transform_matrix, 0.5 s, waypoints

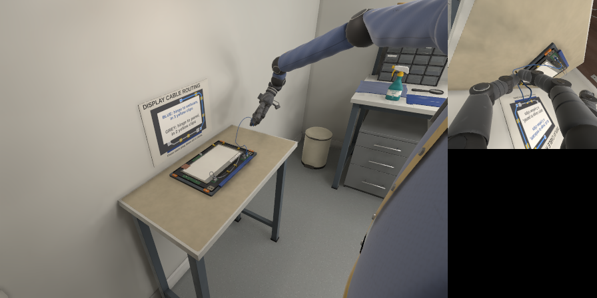R 869 -588 924, 8 70 -71, -71 54 45, 55, tips 0 -17 179, 15 0 170, -15 122 159. Base. Camera 164 329 1468, 61 -59 -52, -72 -70 -5
matrix: -0.697 -0.713 0.080 0.869 -0.466 0.535 0.704 -0.588 -0.545 0.454 -0.705 0.924; gripper: 0.055; thumb: 0.000 -0.017 0.179; index: 0.015 0.000 0.170; middle: -0.015 0.122 0.159
base: 0.000 0.000 0.000

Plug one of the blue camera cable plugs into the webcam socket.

matrix: -0.552 -0.829 -0.088 0.949 -0.515 0.256 0.818 -0.417 -0.656 0.497 -0.568 0.915; gripper: 0.040; thumb: 0.000 -0.006 0.174; index: 0.015 -0.016 0.159
base: 0.000 0.000 -0.001
